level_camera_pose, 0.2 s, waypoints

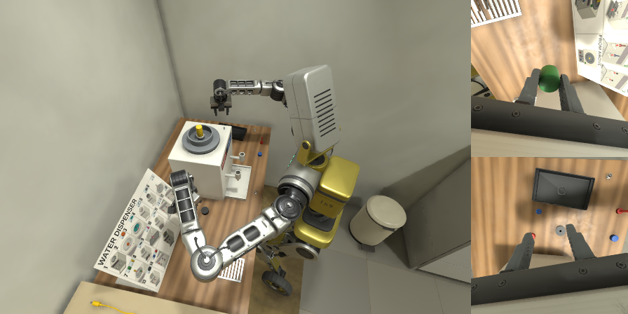R -88 811 1019, -2 96 28, 100 0 9, 52. L -196 855 458, 2 100 3, -80 0 60, 31. Base. Camera 1066, -1 76 65, 100 1 0
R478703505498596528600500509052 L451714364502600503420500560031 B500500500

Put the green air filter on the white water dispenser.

R480714514501594535600499498052 L454707369501600503408500538021
